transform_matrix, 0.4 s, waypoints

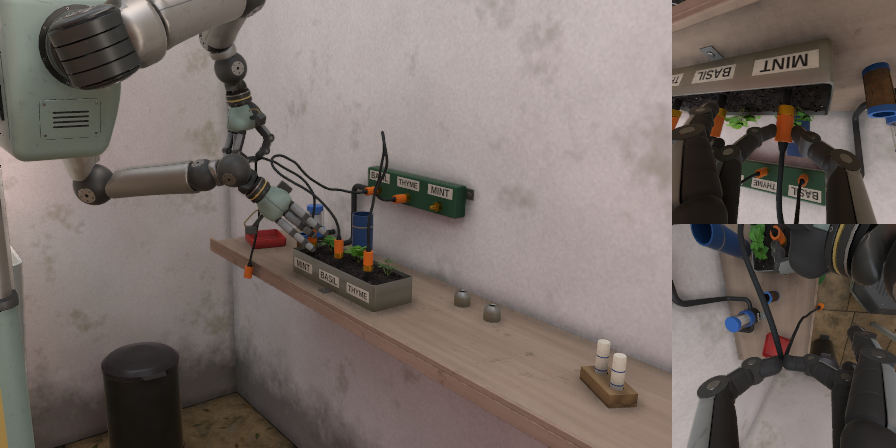R 542 161 1086, 27 1 -96, -96 -10 -27, 0, tips 0 -11 129, 23 78 145, 0 6 132, -23 78 145. L 598 1 931, 70 -28 -66, 34 94 -3, 12, tips 0 16 144, 23 -79 144, 0 -14 146, -23 -79 144. Base. Camera -208 -1298 1349, 54 80 -25, 83 -56 1
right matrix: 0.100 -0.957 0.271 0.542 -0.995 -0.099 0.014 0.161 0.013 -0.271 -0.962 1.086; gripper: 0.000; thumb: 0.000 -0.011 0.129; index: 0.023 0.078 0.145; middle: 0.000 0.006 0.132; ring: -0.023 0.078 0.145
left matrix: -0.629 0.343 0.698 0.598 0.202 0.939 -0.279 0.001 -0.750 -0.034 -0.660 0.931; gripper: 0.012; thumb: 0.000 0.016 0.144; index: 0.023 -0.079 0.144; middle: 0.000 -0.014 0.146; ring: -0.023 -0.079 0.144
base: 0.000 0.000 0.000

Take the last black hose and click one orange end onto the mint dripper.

right matrix: 0.100 -0.957 0.271 0.543 -0.995 -0.099 0.015 0.161 0.013 -0.271 -0.963 1.086; thumb: 0.000 -0.006 0.126; index: 0.023 0.079 0.145; middle: 0.000 -0.004 0.125
left matrix: -0.637 0.342 0.691 0.597 0.207 0.939 -0.274 0.003 -0.743 -0.032 -0.669 0.929; gripper: 0.014; thumb: 0.000 0.017 0.144; middle: 0.000 -0.015 0.147
